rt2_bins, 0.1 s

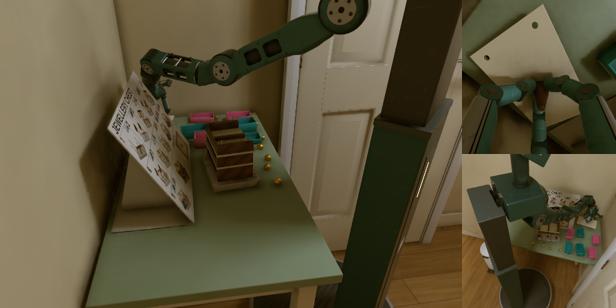R 690 116 844, 0 0 -100, -92 39 0, 15, tips 0 -13 151, 14 8 151, -15 8 152. Base. Camera -240 800 1331, 56 -67 -49, -77 -64 -1

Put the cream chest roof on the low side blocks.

0 128 128 128 128 128 128 204 128 128 128 128 128 128 128 128 128 128 128 128
